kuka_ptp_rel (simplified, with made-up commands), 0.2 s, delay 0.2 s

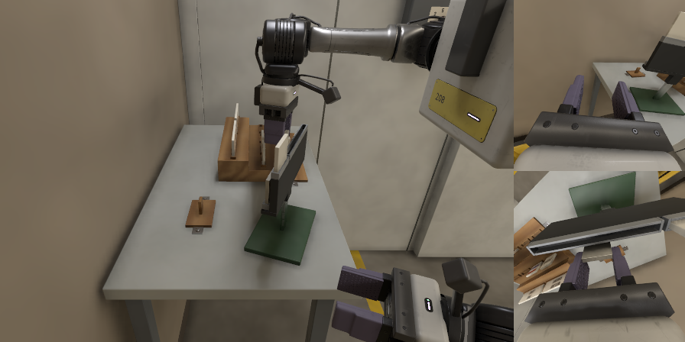R joints 90 14 -84 100 90 -93 -73, 465 38 221, 1 5 -100, 35 94 5, 39. L joints -30 37 20 131 82 -15 141, 399 367 143, 94 -35 1, -35 -94 0, 48. Torso joints 321. Base. Camera 523 624 474, -3 -87 -50, -100 2 2

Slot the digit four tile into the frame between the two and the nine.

R: PTP_REL {A1 -0.12, A2 -0.09, A3 -0.06, A4 0.39, A5 -0.11, A6 0.07, A7 0.47}
R: GRIP(29.4)
